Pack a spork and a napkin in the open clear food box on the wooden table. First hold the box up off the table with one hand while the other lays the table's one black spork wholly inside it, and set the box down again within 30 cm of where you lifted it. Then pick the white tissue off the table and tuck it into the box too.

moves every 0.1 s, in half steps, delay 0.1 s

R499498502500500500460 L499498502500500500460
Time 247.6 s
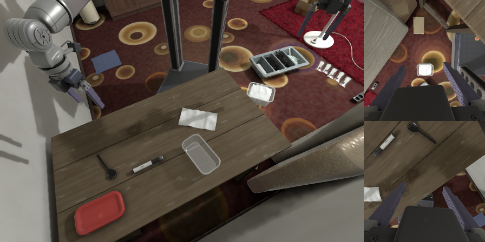C560 R415616334500600500406500533080e419554358 L620617404500600500406500533080e602554422

R500498496498496499460 L494498487499496497460
R498498488497488497460 L486498464500490494460
R496498477496480494500 L475496434498482488500
R495498470494474493460 L465496410497476486460
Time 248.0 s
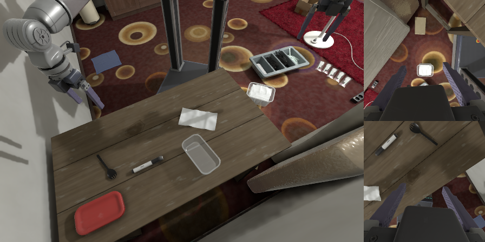C560 R415616332501600499404501528073e419554358 L618616400503600500404502529073e600554420

R494498465492470493464 L455496398493472484467
R494496465492468493500 L449494396491472484500
R494496467491470494500 L444492398489474485500
R496496468491470494500 L437492399488474487500
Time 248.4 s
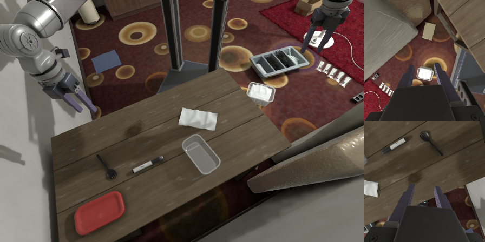C560 R414616325506600495401507509037e415554354 L610616381513599498402514511037e589554405

R496496468490470494500 L434492402486476488500
R496496468490472494500 L430490407485476490500
R493494469491474496500 L425490412482478491500
R495494470491474496500 L421490412481478493500
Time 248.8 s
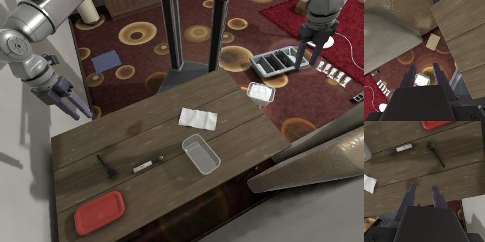C560 R413616319512599490401510489033e412554350 L597615362522597492403522493035e575554392

R494494472491474496500 L417488417481478494500
R494494472489474496500 L414488420479480494500
R494494472488474497500 L409488425478482496500
R494494472488476497500 L408488429477482497500
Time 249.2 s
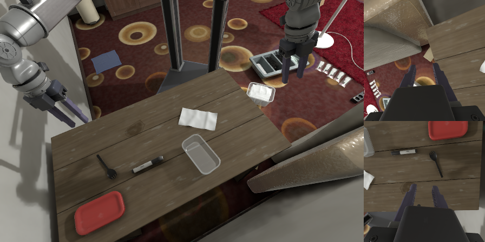C560 R412615313516598486405511471033e408554347 L580613346529594483406524477035e559554382

R493494474490476498500 L407488432478482500500
R493494474490476498500 L401486434478484502500
R493492474490478498500 L397486439477484504500
R493492474489478500500 L397484446477486504500
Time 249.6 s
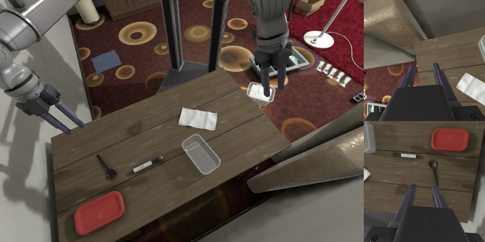C560 R411614307520596483412510454033e405554343 L561611332532591473410520463035e542554375

R493492475487478499500 L395484449476486506500
R493492475487478499500 L392484452476486506500
R493492475489480500500 L389484455477488508500
R493492475489480500500 L389484460479488509500
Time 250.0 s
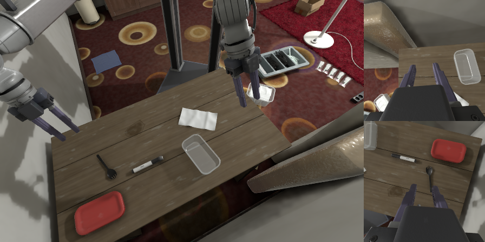C560 R409613302523595478419506442033e402554341 L540608322532587462413511451035e525554372

R494492478489480500500 L393486466478490511500
R493492480489482500500 L401486473481492510500
R496492483492486499500 L417486482484494509500
R496494488494490500500 L436490487488494508500
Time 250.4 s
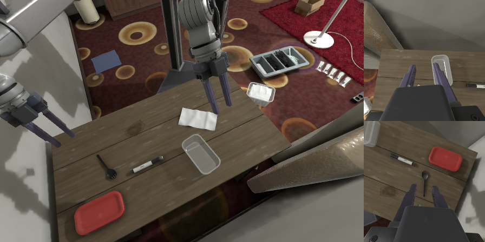C560 R408612298526593475427502431033e399554338 L520606316529583453416498445035e508554370

R498494495496494500500 L460492493491496505500
hold
hold
hold
